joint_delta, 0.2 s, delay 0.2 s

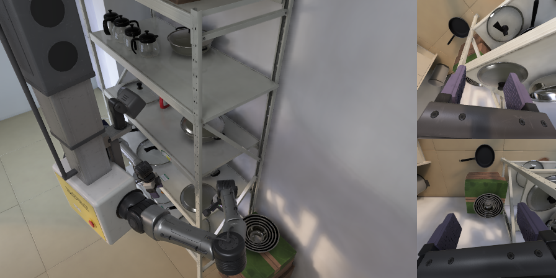R joints -12 104 7 133 96 -76 45, 337 -394 345, 0 0 -100, 0 100 0, 94. L joints 61 37 -98 131 -138 72 -138, 329 59 145, 18 -28 -94, 85 53 0, 64. Torso joints 381. Base. Camera -324 -844 1484, 58 48 -66, 65 -76 1

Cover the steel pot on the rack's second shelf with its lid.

R507500502500506494499500 L503500502504504503501500 T463 B500500500
